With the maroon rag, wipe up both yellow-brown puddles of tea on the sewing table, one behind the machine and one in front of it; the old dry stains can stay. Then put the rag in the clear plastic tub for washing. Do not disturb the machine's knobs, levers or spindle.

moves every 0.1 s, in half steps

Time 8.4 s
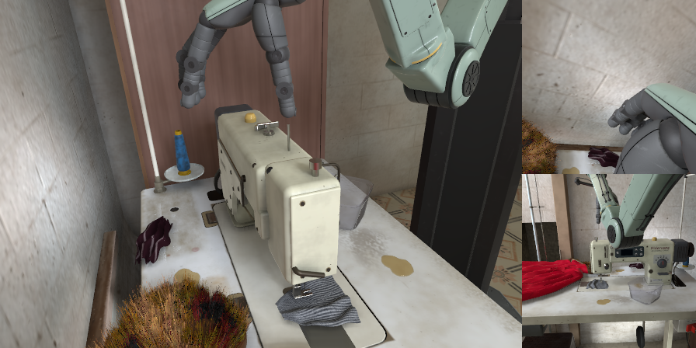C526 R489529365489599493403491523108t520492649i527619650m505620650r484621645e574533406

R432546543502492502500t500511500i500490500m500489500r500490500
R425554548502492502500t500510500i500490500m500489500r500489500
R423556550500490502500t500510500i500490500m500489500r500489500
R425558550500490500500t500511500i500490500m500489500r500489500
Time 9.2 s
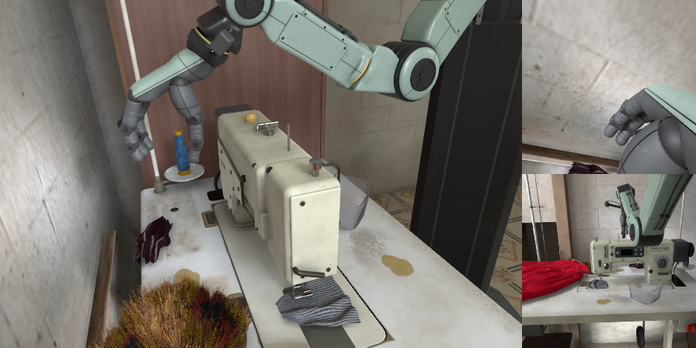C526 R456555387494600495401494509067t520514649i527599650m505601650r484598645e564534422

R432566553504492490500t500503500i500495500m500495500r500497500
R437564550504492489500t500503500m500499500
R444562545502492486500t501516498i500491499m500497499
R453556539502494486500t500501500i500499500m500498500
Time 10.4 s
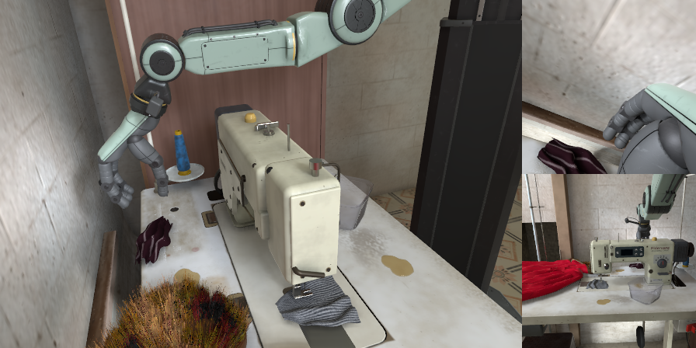C526 R436582405519598501402519497059t520517649i527595650m505595650r484596645e538508430

hold
hold
R500502500
R500514500e502520500
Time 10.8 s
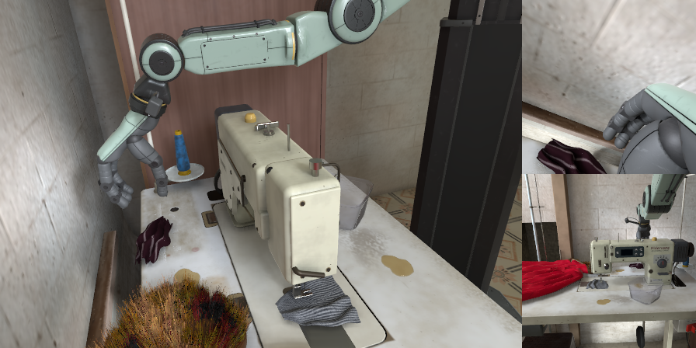C526 R436583405519598501402519497059t520517649i527595650m505595650r484596645e538508430

R500530500e504538501
R502542500e502548500
R500542498e502544500
R500538498e500538500
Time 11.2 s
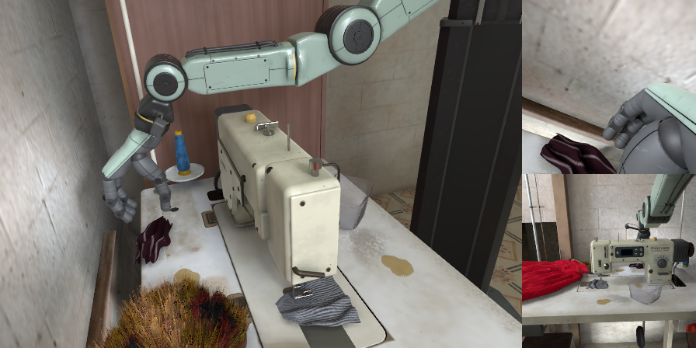C526 R437592405519598501402519497059t520517649i527595650m505595650r484596645e538517430

R500522500e500524500
Re500508500
hold
hold
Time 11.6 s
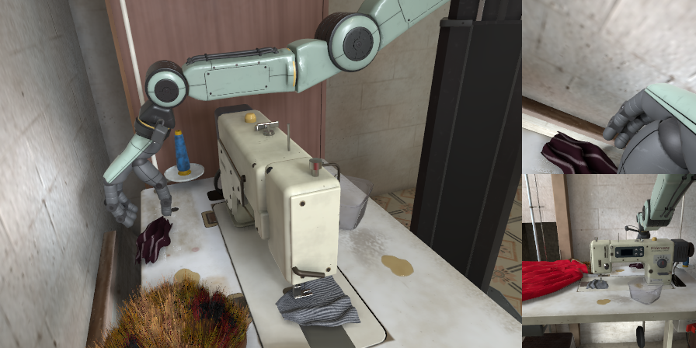C526 R437594405519598501402519497059t520517649i527595650m505595650r484596645e538520430

hold
R500512500
R500524502
R502534502500502500500
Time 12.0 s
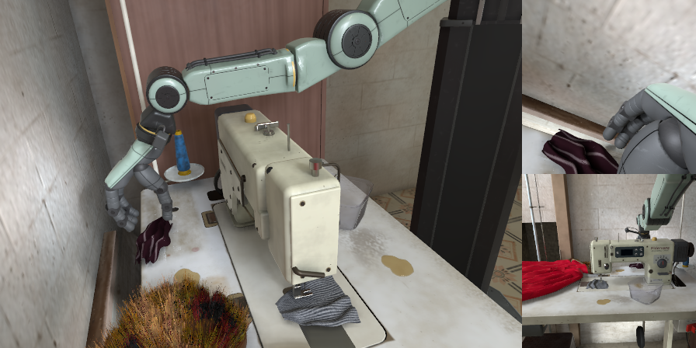C526 R436597405519598501402519498059t520517649i527595650m505595650r484596645e538519430

R502538500
R502534500500502502500
R500526500501500504500t500502500i500498500m500498500r500498500
R502518500501500504500t500505500i500495500m500495500r500495500
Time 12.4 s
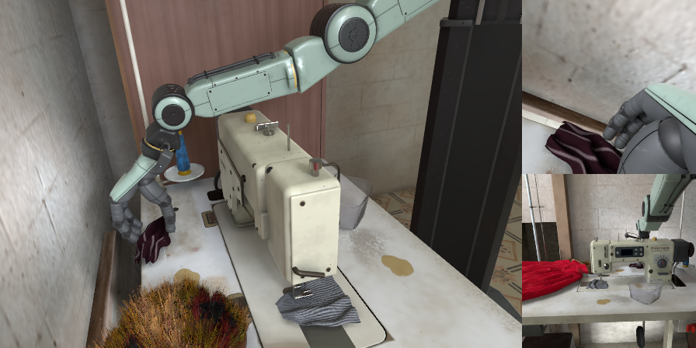C526 R437604405517598501402517498058t520518649i527594650m505594650r484595645e536516429

R500506498i500495500m500495500r500495500
R500502500t500504500i500495500m500495500r500495500
Rt500504500i500494500m500495500r500495500
Rt500504500i500494500m500495500r500495500
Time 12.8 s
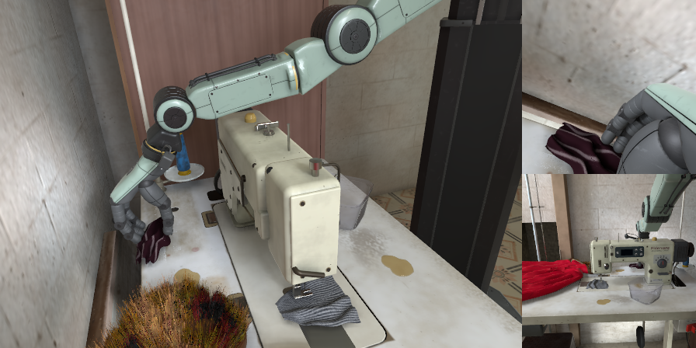C526 R437605405517599501401517499045t520523649i527587650m505588650r484588646e537517429

R500502500t500504500i500494500m500495500r500495500
Rt500504500i500494500m500495500r500495500
Rt500504500i500494500m500495500r500495500
Rt499504500i500494500m500495500r500495500
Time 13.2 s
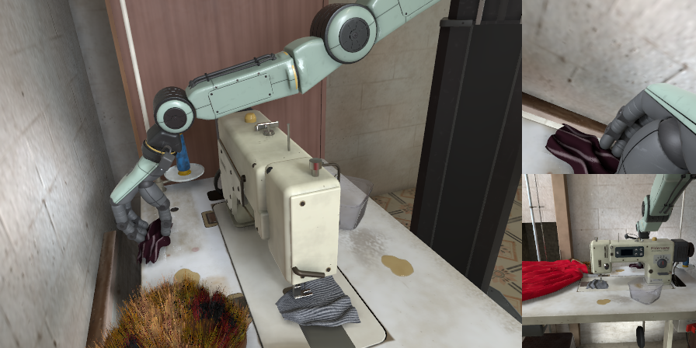C526 R437605405517599501401517499034t520528649i527580650m505581650r484582645e536516429

Rt499504500i500494500m500495500r500495500
R500502500t500505500i500494500m500495500r500495500
Rt500505500i500494500m500495500r500495500
R500500500500502502500t500505500i500494500m500495500r500495500
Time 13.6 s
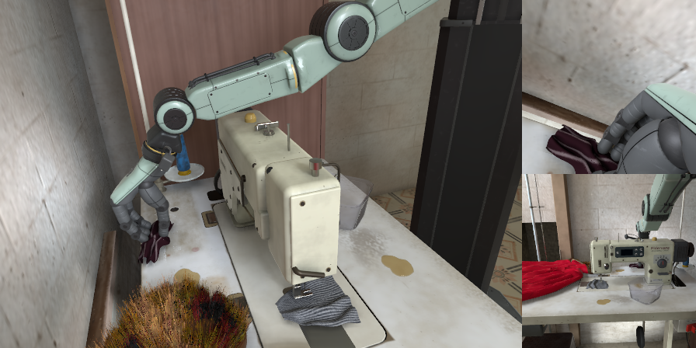C526 R436605405517599501401517499022t520533649i527572650m505575650r484576646e536516429

Rt500505500i500494500m500495500r500495500
R502502500t500505500i500494500m500495500r500495500
Rt500505500i500493500m500495500r500495500
Rt500505500i500493500m500495500r500495500
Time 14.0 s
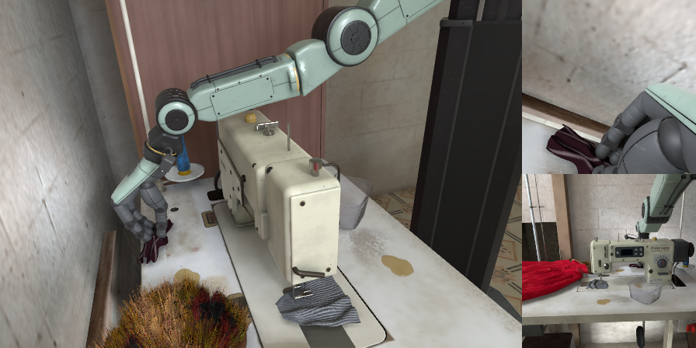C526 R437606405516599501401516500009t520539649i527565651m505569650r484570646e537518429

R500500500t500505500i500493499m500495500r500495500
Rt500505500i500494499m500495500r500495500
Rt500506500m500495500r500495500
Rt500506500m500495500r500495500
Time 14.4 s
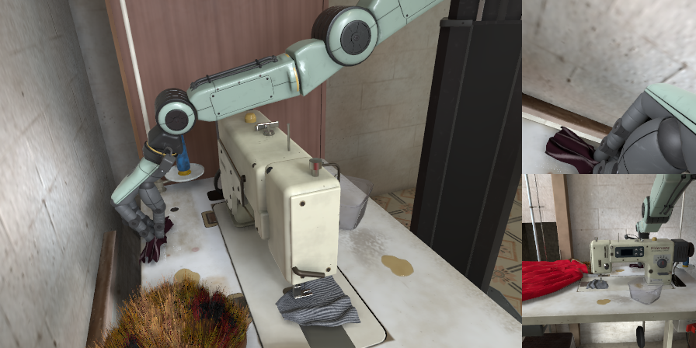C526 R437606405516599501401516500000t519543650i527560650m505563650r484564646e537517429

Rm500494499r500494500
Rt500508497i500495498m500498499
Rt501514495i499492497m500498498
Rt502518494i499490496m500497498
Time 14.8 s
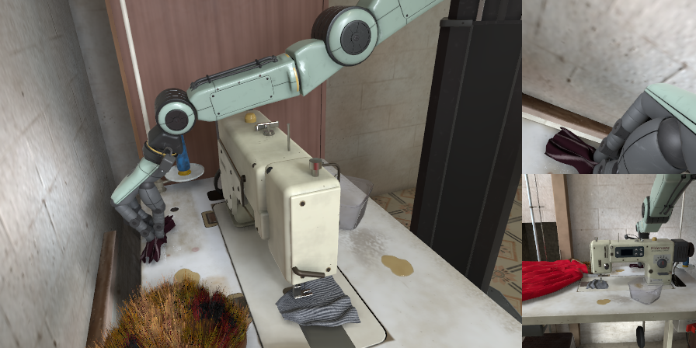C526 R437606405516599501401516500000t519543650i527559650m505560649r484558646e537517429

hold
hold
hold
R503484496501496496500
R505468493500490490500
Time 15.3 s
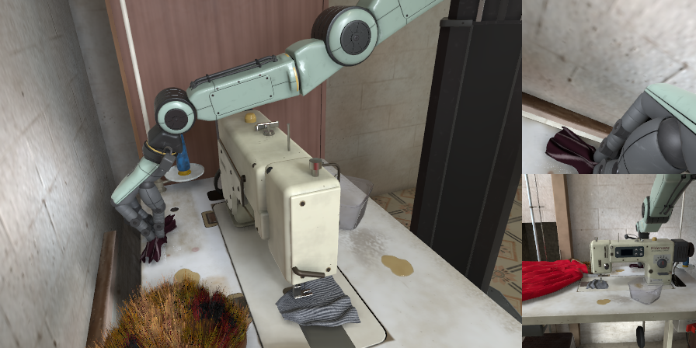C526 R437604405517598501402517498000t519543650i527559650m505559649r484558646e537517429

R513462484500488488500
R523468473500490488500
R530476465500490488500
R532484465502490490500
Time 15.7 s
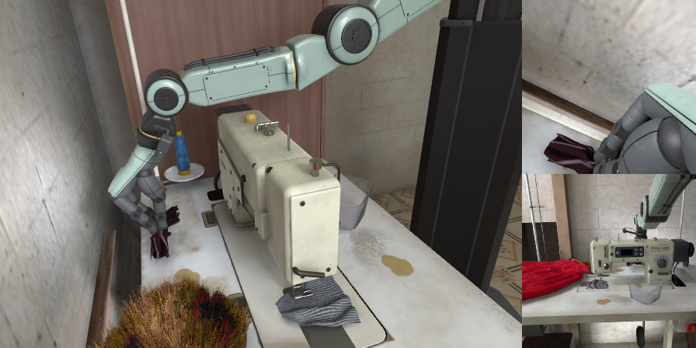C526 R442597400526597503404526490000t519543650i527559650m505559649r484558646e537517427

R530490469501492492500
R522494475499496492500
R512496488499498496500
hold
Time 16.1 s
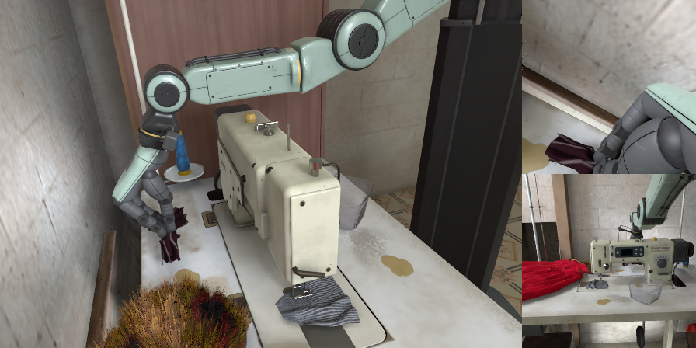C526 R447596394530595504406530486000t519543650i527559650m505559649r484558646e539519425

hold
hold
hold
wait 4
R514510480507498497500
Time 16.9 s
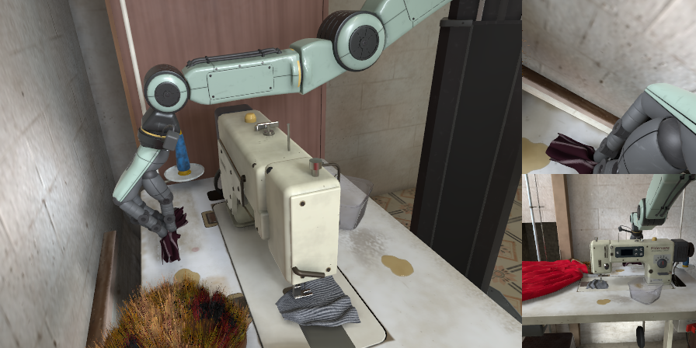C526 R447596395530595504406530486000t519543650i527559650m505559649r484558646e539519425

R529522460513496496500
R537532451518494499500
R536538455520492501500
R524540476516494503500
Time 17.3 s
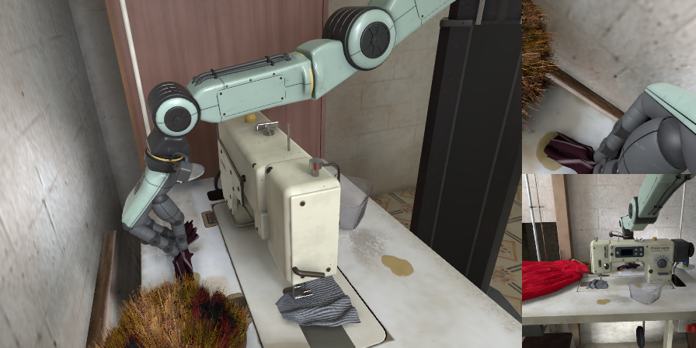C526 R454602386531593518407533486000t519543650i527559650m505559649r484558646e541517416

R509536497511494506500
R493522505505496509500
R486506502500496510500
R487502504
